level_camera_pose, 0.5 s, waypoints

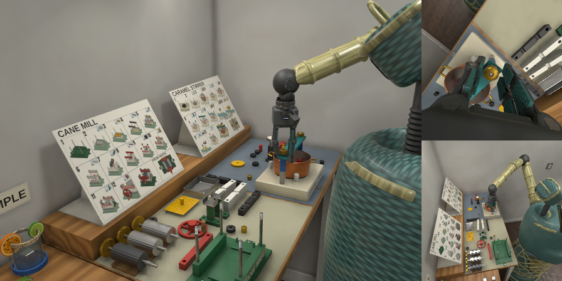R 240 452 1145, 0 100 0, -100 0 5, 36. Base. Camera 632, -1 34 94, 100 3 0
R560613536500600500400500505036 B500500500

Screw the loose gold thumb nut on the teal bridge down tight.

R560613536501600500450500413036
